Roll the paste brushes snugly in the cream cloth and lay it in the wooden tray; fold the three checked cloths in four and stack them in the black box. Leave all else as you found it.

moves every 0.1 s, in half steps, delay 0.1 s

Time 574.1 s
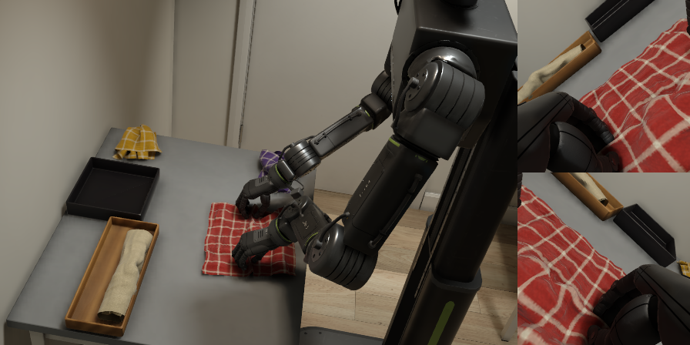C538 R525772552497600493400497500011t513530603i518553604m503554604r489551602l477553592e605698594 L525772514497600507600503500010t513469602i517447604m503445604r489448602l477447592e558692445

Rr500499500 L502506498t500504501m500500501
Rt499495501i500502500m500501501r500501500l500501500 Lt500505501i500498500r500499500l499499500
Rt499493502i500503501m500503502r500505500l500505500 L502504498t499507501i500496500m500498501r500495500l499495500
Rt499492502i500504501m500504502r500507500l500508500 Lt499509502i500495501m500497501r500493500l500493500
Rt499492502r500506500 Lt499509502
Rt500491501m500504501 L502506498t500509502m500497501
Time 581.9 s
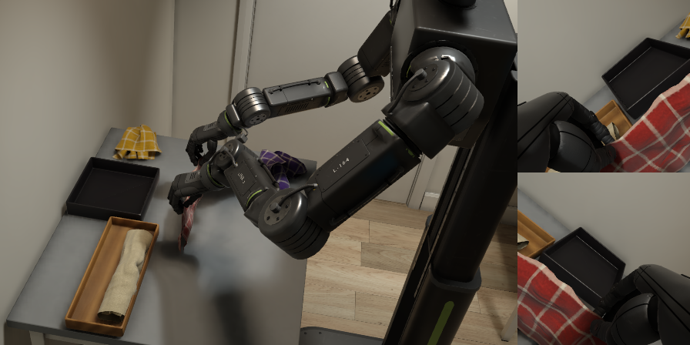C538 R490743564493600494401493513000t513537602i517548605m504549605r489544602l476546592e584695599 L485743525494599508599507487000t513462602i517452605m503453604r489456602l477454592e536680449

hold
hold
hold
hold
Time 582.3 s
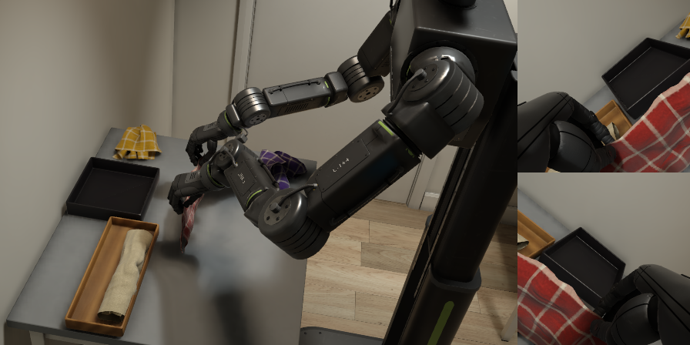C538 R490743564492600494401493513000t513537602i517548605m504549605r489544602l476546592e584695599 L485743525494599508599507487000t513462602i517452605m503453604r489456602l477454592e536680449

hold
hold
hold
hold
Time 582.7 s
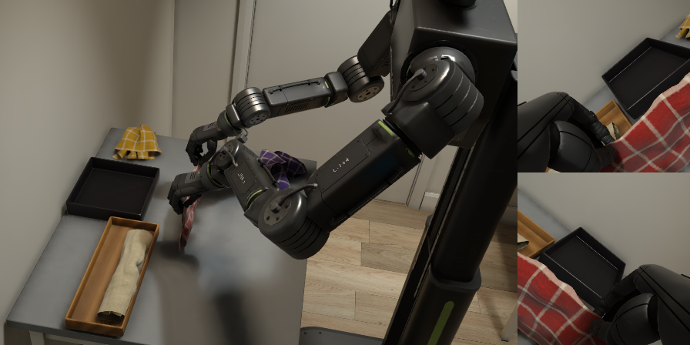C538 R490743564493600494401493513000t513537602i517548605m504549605r489544602l476546592e584695599 L485743525494599508599507487000t513462602i517452605m503453604r489456602l477454592e536680449

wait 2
R508504499500500502500 L508504499500500502500
R514508497502500504500 L514508499500500504500
R520512496501500506500 L518512498
R522512496501500506500 L522514498499500506500
R524514496501500506500 L524514496501500506500
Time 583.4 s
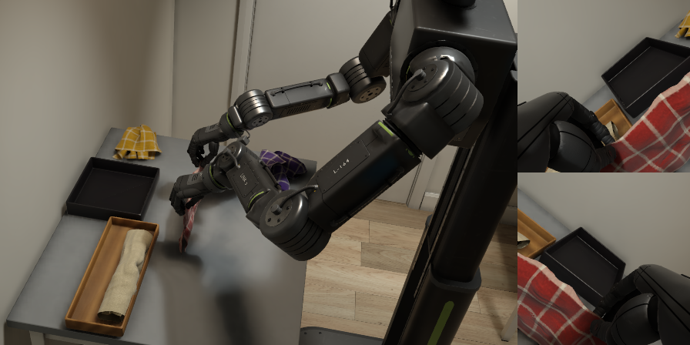C538 R491744564491599494401492513000t513537602i517549605m504549605r489544602l476546592e585695598 L486744525493599508599508487000t513462602i517452605m503453604r489456602l477454592e537681449

R524516496501500508500 L526516497501498506500
R528516497501500508500 L527516495501498508500
R529516495501500510500 L529516495501500510500
R533516495501500512500 L531518495501500512500
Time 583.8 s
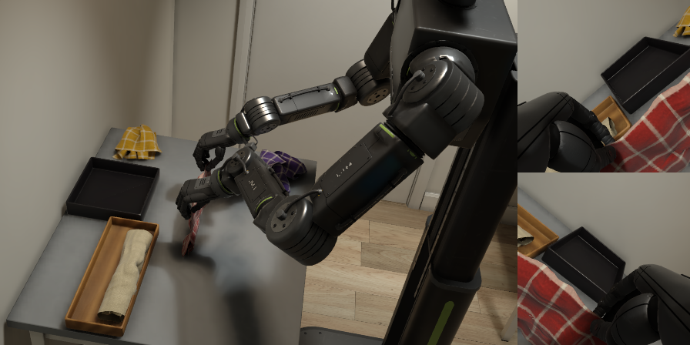C538 R495747563487599495402488513000t513537602i517549605m504549605r489544602l476546592e590696598 L490747524489599508599512487000t513462602i517452605m503453604r489456602l477454592e540683448

R535518495503500512500 L533516495501500512500
R537518496503500514500 L537518496503500512500
R537520496503500514500e541504494 L537520496503500514500
R539524494503500514500e543504490 L539524494503500514500
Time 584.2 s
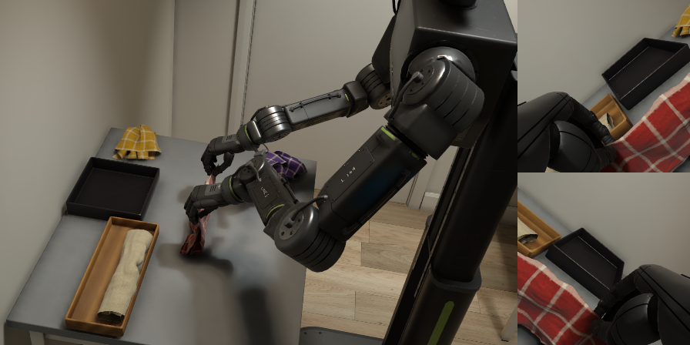C538 R499749563481598496403481513000t513537602i517549605m504549605r489544602l476546592e596697597 L494749524483598509598518487000t513462602i517452605m503453604r489456602l477454592e544686447

R541526494503500514500e548504485 L541526494502500516500
R543530492502500516500 L543528494502500516500
R543532492502500518500 L545532494502500518500e530518503
R545534492502500518500 L545534494502500518500
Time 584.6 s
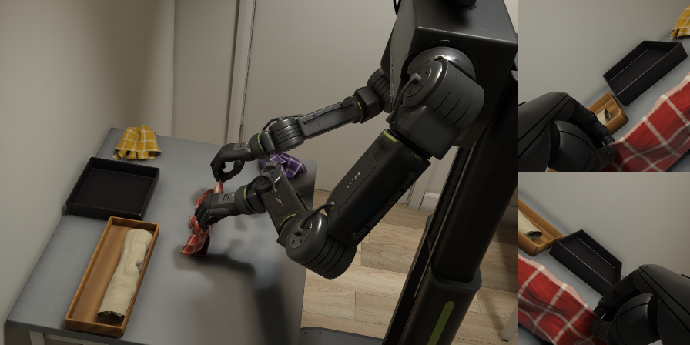C538 R505753562473596497404473513000t513537602i517549605m504549605r489544602l476546592e604698595 L500754523475596510596526488000t513462602i517452605m503453604r489456602l477454592e549689447

R545536494502500518500 L545536494502500518500
R545536494502500516500 L545534494502500518500
R543534494502500516500e547502448 L543532494502500516500
R541532494503500514500e538500462 L541530494502500516500
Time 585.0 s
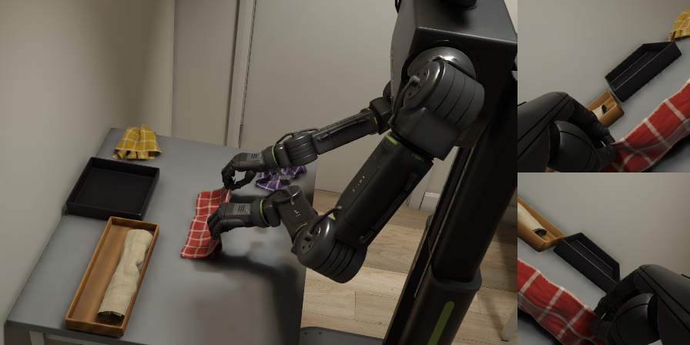C538 R510758561464593498407465512000t513537602i517549605m504549605r489544602l476546592e613699587 L506758522467594511593534488000t513462602i517452605m503453604r489456602l477454592e554692448

R541530494503500512500e528498477 L539528496503500514500
R537528494503500512500e519496488 L537526496501500512500
R535524495501500512500e515496495 L535524495501500510500
R533522495501500510500 L533522495501500510500
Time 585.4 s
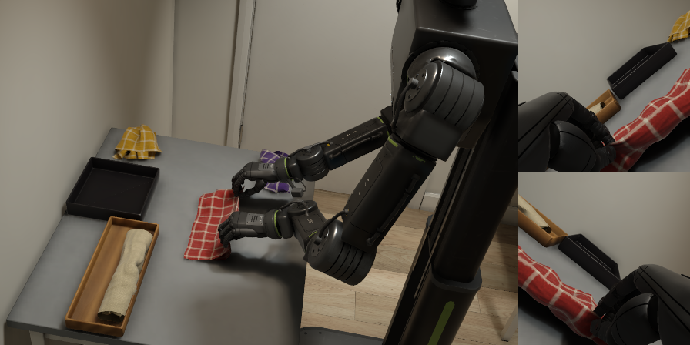C538 R517763560457590499410458512000t513537602i517549605m504549605r489544602l476546592e618699582 L512763521459590512590542489000t513462602i517452605m503453604r489456602l477454592e559694450

R533522495501498510500 L533522495501500510500
R531520495501500510500 L530520497501500512500
R529518495501500512500 L528516497501500512500
R520512498 L520512498
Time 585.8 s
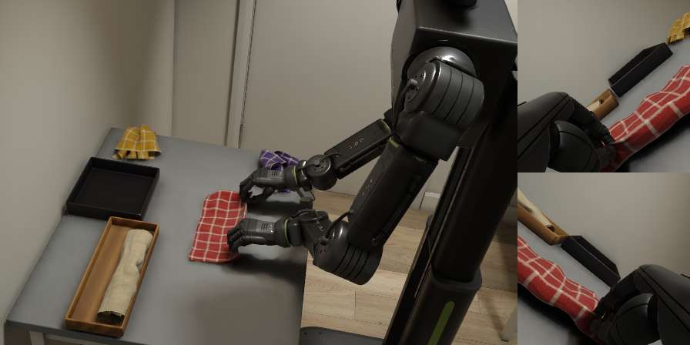C538 R522767560451587500413452511000t513537602i517549605m504549605r489544602l476546592e619698584 L517767521453588512587548489000t513462602i517452605m503453604r489456602l477454592e562696452

hold
Rt502514494
hold
hold
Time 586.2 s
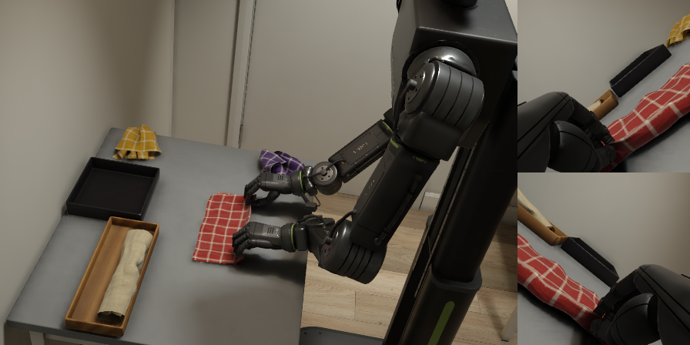C538 R524769559448585500415448512000t513537602i517549605m504549605r489544602l476546592e619698585 L519769521450586513585551489000t513462602i517452605m503453604r489456602l477454592e564697453

Ri500490496
Rm500494498 Lt502489496i500509497m500502500
R502500498t501509496i500492497m500495498r500501500l500501500 Lt501492497i501508498m500501500
Rt500499500i500498499m500499499r500505500l500505500 L502500500t501494498i501507498
R504502498t499491502i500501501m500501500r500507500l500506500 L504502498t501498499i500505498m500499500r500498501l500498500
Rt499490502i500503501m500502500r500506500l500506500 L506502499t500505501i499501499m500498501r500495501l500495500
R506500501t499489502i500505501m500505501r500506500l500506500 Lt499512502i500495500m500494501r500492500l500492500
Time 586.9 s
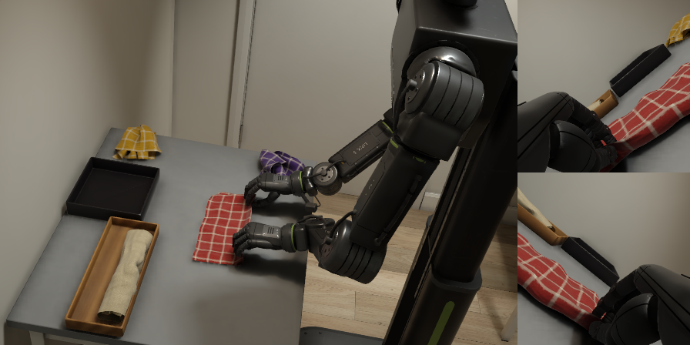C538 R524769559448585500415448512004t513533604i517549605m503549605r489549602l476551592e619698585 L519769520450586513585551489000t513462602i518452605m503452604r489455602l477453592e564697453

R508500499t500496501i500502500m500502500r500502500l500503500 L508500499t500510502i500497500m500497501r500495500l500495500
R512500499t500496500i500504500m500504500r500504500l500504500 L510498499t500510501i500493500m500495500r500493500l500494500
R514498497t500499500i500501500m500501500r500501500l501501500 L514498497t500504500i500497500m500498500r500497500l500497500
R520496496t500496500i500504500m500504500r500504500l501504500 L518496498t500505500i500495500m500495500r500495500l500494500e519504490
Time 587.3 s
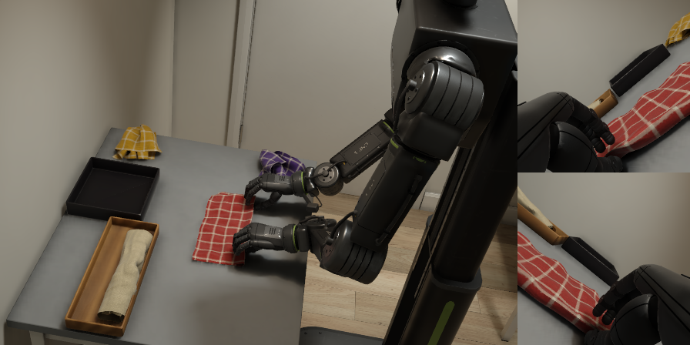C538 R525769559448585500415448512016t512525605i518554606m503554605r489554602l476556592e619698586 L520769520450586513585551489015t513474604i518447605m503447605r489446602l477445592e565697453

R522494496t500498500i500501500m500501500r500502500l500501500 L522496496i500498500m500497500l500497500e525506488
R524494496t500496500i500504500m500504500r500504500l500504500 L524494496t500504500i500496500m500496500r500496500l500496500e529506487
R522492496500498500500t500499500i500501500m500501500r500501500l500501500 L522492496t500503500l500497500e525502486
R519488496501494494500t501496500i500504500m500504500r500504500l500504500 L521488494499502494500t500503500i500497500m500497500r500497500l500497500e516498478
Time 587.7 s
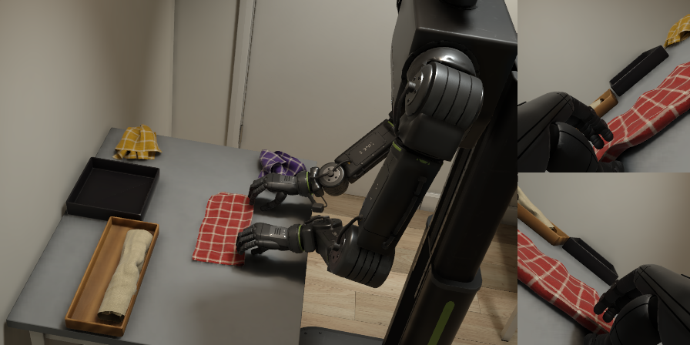C538 R529769559448586500415449512022t512522605i518557606m503557605r489558602l477559592e622697586 L524768520450586513585551489023t513478604i518443605m503442605r489442602l477441592e568698451

R514482497501488488500t501499500i500501500m500501500r500501500l500501500e535488493 L515482489497504488500t500503500i500497500m500497500r500497500l500497500
R510472499502484482500t500495500i500505500m500505500r500504500l500505500e544488482 L514474485498506484500t500503500
R508464499502482480500t500499500i500501500m500501500r500501500l500501500e544486484 L510466479496508481500t500503500i500497500m500497500r500497500l500497500
R504454498500482482500t500495500i500504500m500504500r500505500l500505500e529486513 L509460475496508481500
